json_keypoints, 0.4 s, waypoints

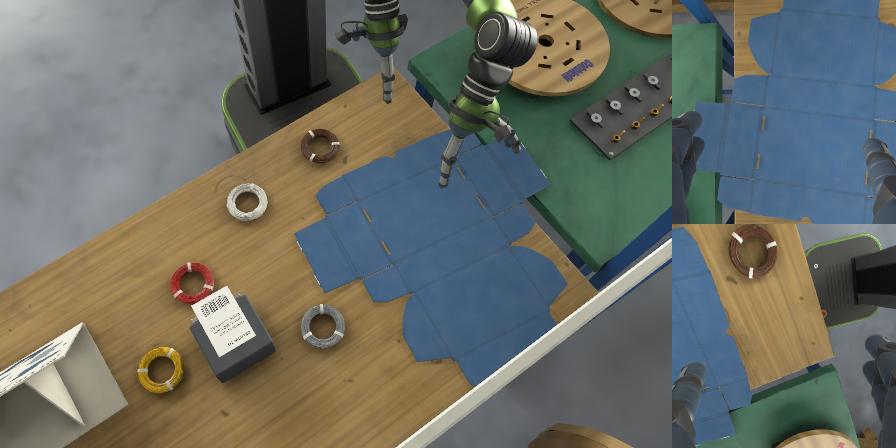R 447 -20 215, -12 0 -99, -98 13 12, 126, tips 0 -75 146, 12 74 147, -12 74 147. L 727 46 213, 37 8 -92, 3 -100 -7, 126, tips 0 75 145, 12 -74 147, -12 -74 147. Base. Camera 1121 -450 1217, -36 19 -91, 45 89 0
{"right": {"points": [461.2, -19.3, 334.1, 518.9, -29.4, 206.4, 375.1, -9.7, 223.4], "thumb": [0.0, -74.9, 145.6], "index": [11.5, 73.7, 146.7], "middle": [-11.5, 73.7, 146.7]}, "left": {"points": [682.2, 36.1, 324.1, 729.1, -27.3, 207.8, 724.7, 118.4, 218.5], "thumb": [0.0, 75.2, 145.4], "index": [11.5, -74.1, 146.5], "middle": [-11.5, -74.1, 146.5]}, "base": [0.0, 0.0, 0.000]}

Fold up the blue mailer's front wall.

{"right": {"points": [460.9, -20.0, 230.0, 518.7, -30.0, 102.3, 374.9, -10.4, 119.3], "index": [11.5, 73.6, 146.8], "middle": [-11.5, 73.6, 146.8]}, "left": {"points": [681.3, 36.0, 220.4, 728.3, -27.3, 104.1, 723.8, 118.3, 114.8]}, "base": [0.0, -0.1, 0.000]}
